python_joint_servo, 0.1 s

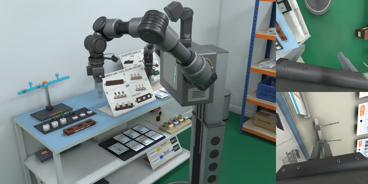R joints 51 104 -128 63 -17 35 42, 8 -839 850, -1 1 -100, -49 87 1, 13. L joints 137 17 -125 88 -74 45 153, 545 203 1232, 0 0 -100, 0 100 0, 110. Torso joints 777. Base. Camera 664 1402 1703, -22 -90 -38, -97 25 -2
right.servo_j([0.888, 1.807, -2.234, 1.101, -0.300, 0.608, 0.732])
right.gripper.move(0.013)
left.servo_j([2.388, 0.300, -2.187, 1.539, -1.290, 0.780, 2.674])
left.gripper.move(0.110)
torso.move(0.777)
base.move(0.000, 0.000, 0.000)

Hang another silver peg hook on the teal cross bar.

right.servo_j([0.832, 1.841, -2.141, 1.125, -0.348, 0.611, 0.700])
right.gripper.move(0.000)
